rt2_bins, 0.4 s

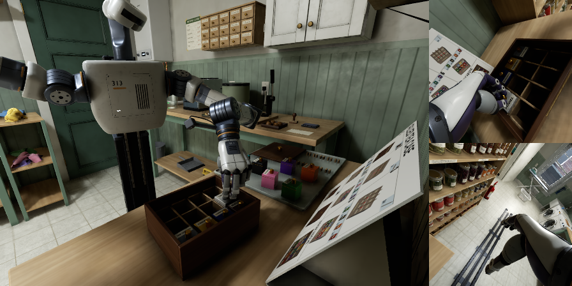R 445 -392 355, 0 0 -100, 42 -91 0, 96, tips 15 -12 123, 21 106 124, 4 106 125, -13 107 122, -28 104 102. L 589 132 81, -3 -2 -100, -95 32 2, 5, tips 15 -37 125, 25 -57 125, 6 -56 125, -10 -42 59, -21 -41 54. Base. Camera 970 -127 376, -82 48 -32, 51 86 -1

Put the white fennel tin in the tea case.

0 128 128 128 128 128 128 0 128 128 128 128 128 128 128 128 128 128 128 128 128 128 128 128 128 129 128 128 128 243 127 133 129 129 124 129 128 126 129 128 128 128 128 128 128 128 128 128
